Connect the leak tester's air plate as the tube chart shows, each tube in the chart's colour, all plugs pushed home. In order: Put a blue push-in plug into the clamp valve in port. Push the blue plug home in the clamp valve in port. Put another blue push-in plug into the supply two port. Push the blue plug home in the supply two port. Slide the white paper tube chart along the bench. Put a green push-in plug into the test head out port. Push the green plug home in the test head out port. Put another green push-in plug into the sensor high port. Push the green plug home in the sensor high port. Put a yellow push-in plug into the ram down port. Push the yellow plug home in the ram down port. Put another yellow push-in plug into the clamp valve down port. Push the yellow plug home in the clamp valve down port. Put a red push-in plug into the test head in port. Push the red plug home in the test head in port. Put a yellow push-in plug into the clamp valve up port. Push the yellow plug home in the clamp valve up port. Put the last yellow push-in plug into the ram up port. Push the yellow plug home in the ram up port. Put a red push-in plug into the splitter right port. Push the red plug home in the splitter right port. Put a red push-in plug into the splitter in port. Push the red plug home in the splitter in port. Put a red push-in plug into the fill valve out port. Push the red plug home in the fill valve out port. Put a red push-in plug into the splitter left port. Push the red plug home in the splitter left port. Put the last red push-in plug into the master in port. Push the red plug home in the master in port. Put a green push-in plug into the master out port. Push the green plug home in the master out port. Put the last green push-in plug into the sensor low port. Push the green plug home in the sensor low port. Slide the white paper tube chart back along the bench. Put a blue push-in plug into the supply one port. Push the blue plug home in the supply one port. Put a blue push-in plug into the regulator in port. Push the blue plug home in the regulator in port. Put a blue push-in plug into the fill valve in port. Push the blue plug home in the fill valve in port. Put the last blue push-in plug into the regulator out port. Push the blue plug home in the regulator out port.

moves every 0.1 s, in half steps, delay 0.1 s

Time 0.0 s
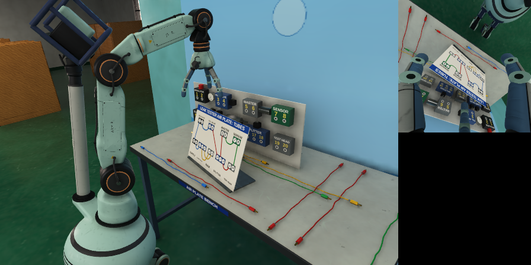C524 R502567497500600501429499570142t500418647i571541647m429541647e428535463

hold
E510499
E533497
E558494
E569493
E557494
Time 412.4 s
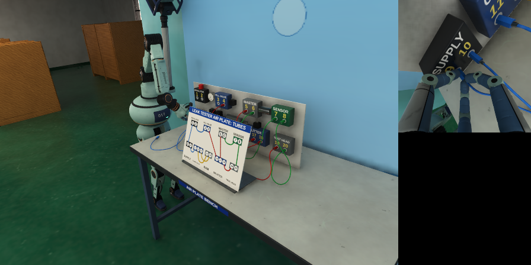C524 R476656653560570539456569443009t500481647i507505642m490505644e426533663

R498500499
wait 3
Rt500502499
Ri479494485
R499498502
hold
hold
R496494499t500500499i513510506m490510504
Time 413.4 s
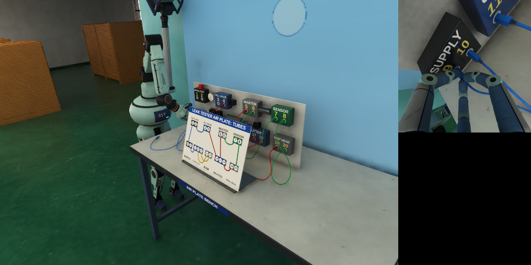C524 R475657652560570539456569443008t500480647i507502641m491502643e426534662

R492492497i515512507m489511505
R486486492i515513506m488512504
R481480486i506504502m495504501
R470472481498502499500i499499499m500499499
R454466475496502499500i496497499
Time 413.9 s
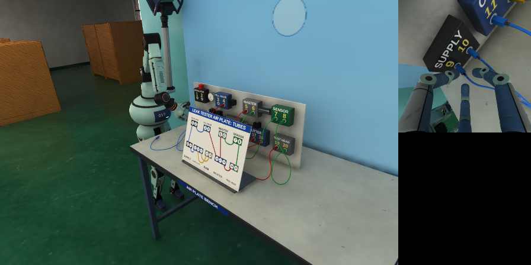C524 R472653650560570539456569443029t500480646i521513648m480513647e424532663

R430468467496498499500m502498500
R413476460494496501500
R404486456496492502500m501499500
R400496458499488504500
R399508459501484506500
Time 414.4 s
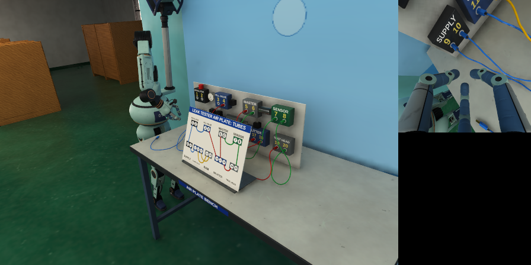C524 R453647641559571537458567439024t500480646i517511647m482511647e411528663

R400518460501480508500
R401526463503478510500
R401534466505474511500
R408546473508470513500
R414554480509470514500
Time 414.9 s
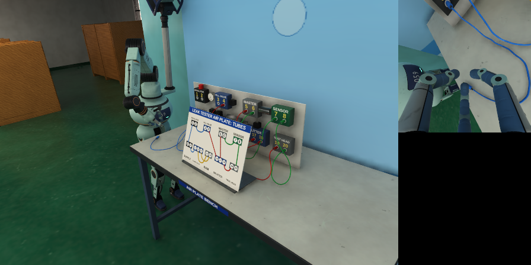C524 R423653630545574551467566433024t500480646i517511647m482510647e400537654

R435558491511472513500
R457556498512474511500
R481546506511480508500
R496532509506488505500
R501518508503494502500
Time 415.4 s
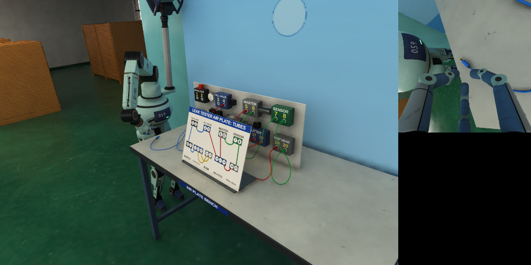C524 R410666630525571566475570433024t500480646i517511647m482510647e398554645

hold
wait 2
R500500500
R500502503
R506518516500502500500
R513534529
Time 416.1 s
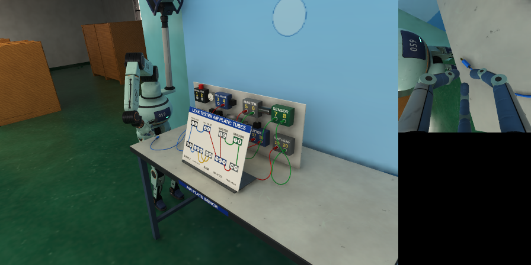C524 R410668631524571566476570433024t500480646i517511647m482510647e399555644

R516544539
R516544539500502500500
R513536534
R508524523
R505512513
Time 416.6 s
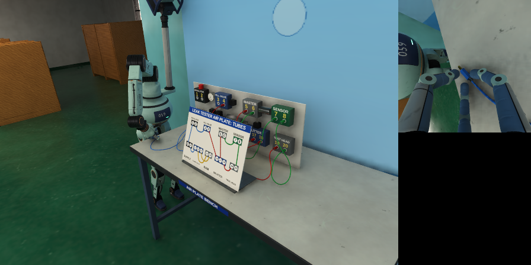C524 R414679640525571566475571434024t500480646i517511647m482510647e401559643

R502504504
R500502500
Ri501501500
Rt500508500i491495500m509496500
Ri481490492m519490492
Rm517491492
Ri488495493m512495493
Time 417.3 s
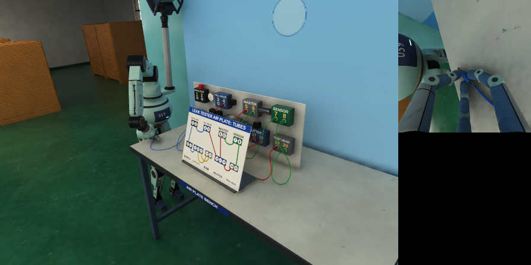C524 R414680641525571566475571434015t500484646i513507647m486507646e401559642

Ri490500495m510500495
Rm510501496
hold
hold
hold
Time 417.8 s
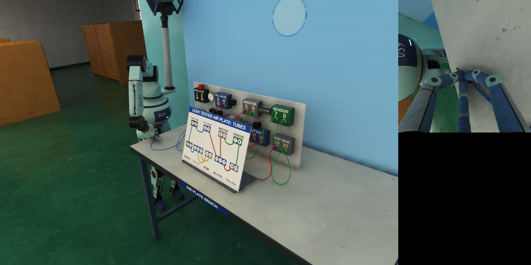C524 R414680641525571566475571434006t500488646i510502645m490503645e401559642

hold
R500490500
R500478500
R500466500
R500462500
R500474500
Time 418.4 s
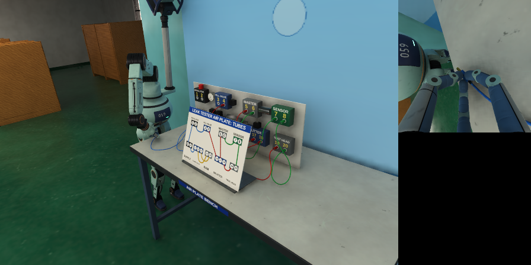C524 R414675641525571566475571434006t500488646i510503645m490503645e401556644

hold
hold
R500500500
R502496501
R504480501500504503500
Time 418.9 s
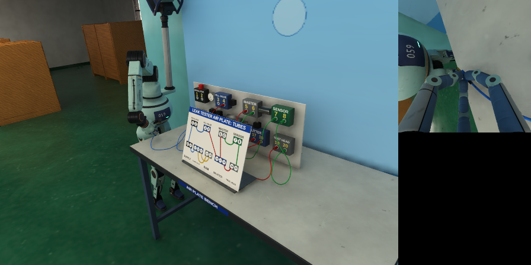C524 R414672641525571566475571434006t500488646i510503645m490503645e401553645

R510462497501510506500
R522442494503514507500
R535430493505516511500
R550422492505520513500
R560422489507520515500
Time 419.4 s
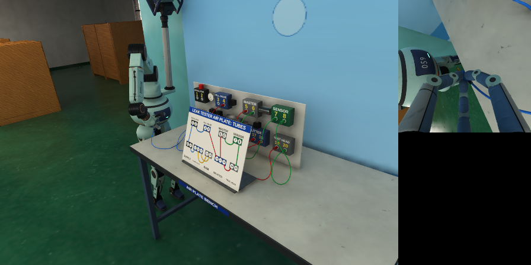C524 R420658640527571565462570439006t500488646i510503645m490503645e403544650

R568420487509520514500
R571424487509520514500
R571430490508518513500
R576432490508518513500
R577436492511518513500
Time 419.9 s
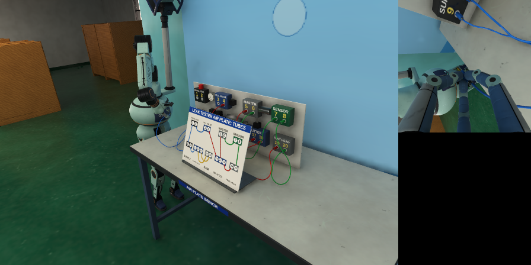C524 R439638637529571564443567452006t500488646i510503645m490503645e411533658

R579438493511516513500
R584442496511516513500
R586446500513514512500
R587454506513510512500
R585464512513508512500
